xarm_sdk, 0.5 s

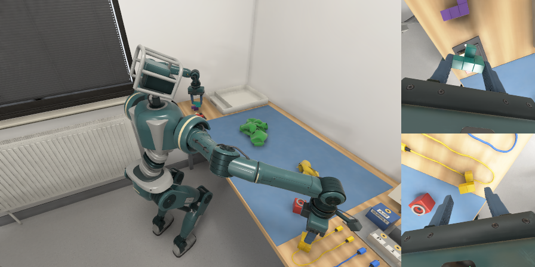R 21 -770 107, -1 -1 -100, -98 -20 1, 61. L 484 170 111, 1 0 -100, 44 -90 0, 55. Base. Camera -459 -746 777, 59 56 -59, 66 -75 -5
right.set_servo_cartesian([20.5, -769.6, 106.8, 179.5, -0.3, -78.3])
right.set_gripper_position(472)
left.set_servo_cartesian([483.7, 169.6, 111.0, 180.0, -0.4, 26.0])
left.set_gripper_position(429)
base.move(0.0, 0.0, 0.0)

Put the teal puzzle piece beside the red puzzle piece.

right.set_servo_cartesian([20.4, -769.4, 107.1, 179.5, -0.3, -78.4])
left.set_servo_cartesian([459.5, 124.8, 87.5, 179.7, -0.4, 62.1])
left.set_gripper_position(352)
base.move(-0.1, 0.0, 0.0)
